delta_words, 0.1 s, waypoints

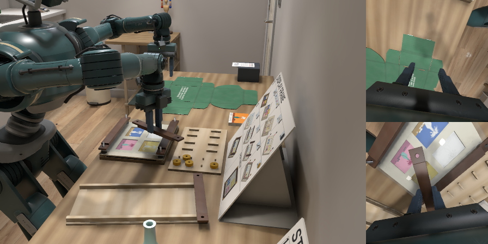R -90 494 1089, 0 100 0, 67 0 74, 25. L -83 433 1493, 0 100 0, -99 0 17, 60. Base. Camera 588, 0 40 92, 100 0 0

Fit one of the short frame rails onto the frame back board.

R left 6 away 27 ccw 5 close 12 L right 0 tipaway 0 B500500500
